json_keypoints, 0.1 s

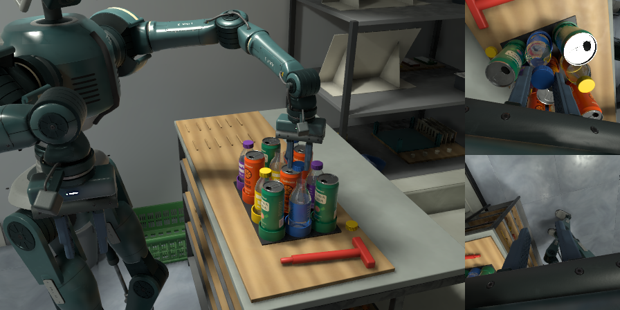R 361 -428 332, 0 0 -100, -85 -53 0, 36. L 576 123 215, 0 0 -100, -100 1 0, 30. Base. Camera 744 -871 763, -29 84 -46, 95 32 -2
{"right": {"points": [360.2, -428.7, 452.3, 384.5, -413.6, 332.4, 336.6, -443.3, 332.2]}, "left": {"points": [575.9, 122.5, 335.2, 550.5, 122.9, 215.3, 600.7, 122.4, 215.2]}, "base": [0.0, 0.0, 0.000]}

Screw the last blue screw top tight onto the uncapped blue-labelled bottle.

{"right": {"points": [360.3, -428.8, 452.3, 384.6, -413.6, 332.4, 336.7, -443.4, 332.2]}, "left": {"points": [584.0, 124.1, 335.2, 561.2, 118.2, 215.3, 606.3, 130.2, 215.2]}}
